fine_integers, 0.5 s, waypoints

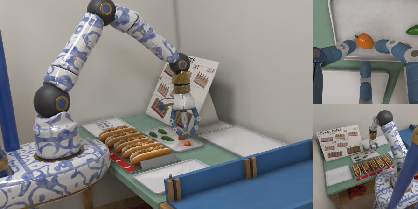R 528 17 51, 0 -1 -100, 48 88 -1, 33, tips 0 -24 147, 21 12 147, -21 12 147. Base. Camera -301 -1544 609, 41 88 -24, 89 -44 -9
52753,1662,5088,7723,30384,-155,3287,0,-2450,14678,2100,1180,14658,-2138,1241,14652,0,0,0

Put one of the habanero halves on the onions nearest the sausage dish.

52979,1619,1612,7731,30419,-281,3311,0,-2430,14699,2133,1191,14669,-2163,1262,14663,-3,14,0
